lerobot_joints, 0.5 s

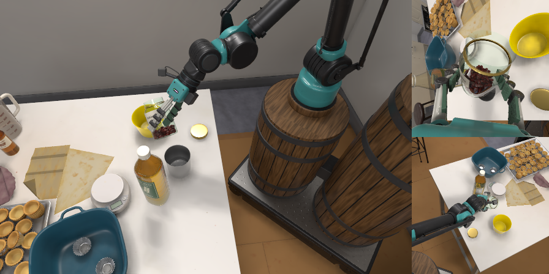R joints -62 12 129 7 50 -125, 499 560 188, 22 62 -76, 15 -79 -60, 76. Camera 47 892 864, 37 -46 -81, -78 -63 0
{"j1.pos": -62.1, "j2.pos": 11.9, "j3.pos": 128.7, "j4.pos": 7.5, "j5.pos": 49.6, "j6.pos": -125.0, "grip.pos": 65}

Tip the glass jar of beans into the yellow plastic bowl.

{"j1.pos": -57.9, "j2.pos": 15.7, "j3.pos": 130.7, "j4.pos": 18.3, "j5.pos": 50.8, "j6.pos": -129.6, "grip.pos": 57}
